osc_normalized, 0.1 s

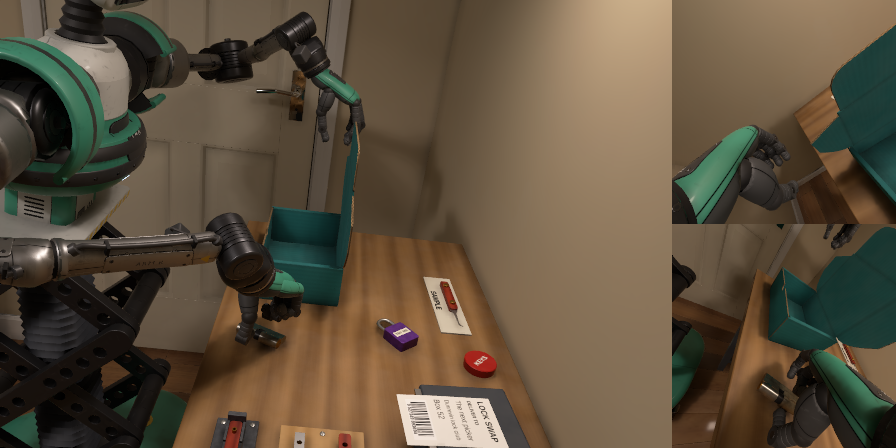R 387 -237 17, 1 0 -100, 42 91 0, 29, tips 16 17 107, 16 78 108, 6 44 74, -10 41 66, -21 39 60. L 482 189 203, 0 0 -100, -100 0 0, 30, tips 15 -25 125, 21 -69 125, 4 -69 125, -12 -70 122, -27 -72 110. Base. Camera 436 -917 532, 6 90 -43, 99 0 12

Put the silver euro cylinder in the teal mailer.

[-0.001, 0.001, -0.020, 0.000, 0.000, -0.007, 0.40, 0.000, 0.000, 0.000, 0.000, 0.000, 0.000, 0.000, 0.000, 0.000, 0.000, 0.000, 0.000, 0.000, 0.000, 0.000, 0.000, 0.000, 0.000, 0.000, 0.000, 0.000, 0.39, 0.000, 0.000, 0.000, 0.000, 0.000, 0.000, 0.000, 0.000, 0.000, 0.000, 0.000, 0.000, 0.000, 0.000, 0.000, 0.000, 0.000, 0.000]
